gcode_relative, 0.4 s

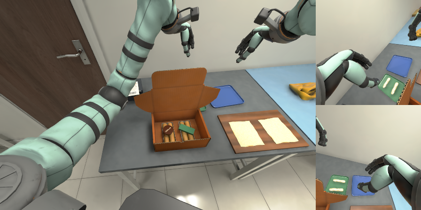R 598 -75 1144, 6 35 -93, 100 -1 6, 37, tips 13 15 104, 17 64 105, 3 64 105. L 597 86 1142, 6 -37 -93, -100 0 -7, 37, tips 12 -14 105, 18 -64 106, 4 -64 105. Base. Head 20 42. Camera 142 32 1361, 60 25 -76, 34 -94 -4

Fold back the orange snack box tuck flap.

T1 G91 G1 X-1.5 Y-0.6 Z0.7 A0.0 B0.0 C0.0 S36.8
T2 G91 G1 X-1.2 Y-1.4 Z0.8 A0.0 B0.0 C0.0 S37.1
M100 (base) -18.8 -57.0 9.3
